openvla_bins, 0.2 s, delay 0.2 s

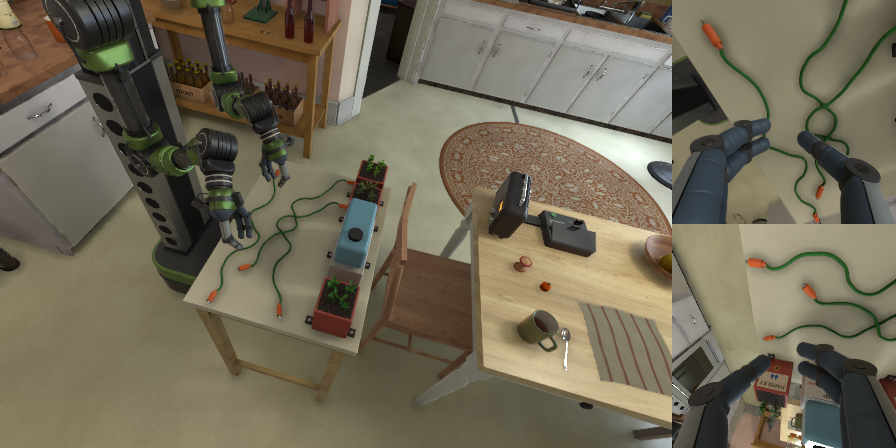R -243 39 817, 19 80 58, 10 -60 80, 29, tips 0 -23 146, 12 22 147, -12 22 147. L -200 -147 1055, -10 67 73, 74 54 -39, 29, tips 0 23 145, 12 -23 146, -12 -23 146. Base. Camera 877, 12 -62 -77

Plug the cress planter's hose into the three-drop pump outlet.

128 128 128 128 128 128 58 128 128 128 128 128 128 128 128 128 123 144 123 128 129 131 58 128 128 128 128 128 128 128 128 128 128 128 128
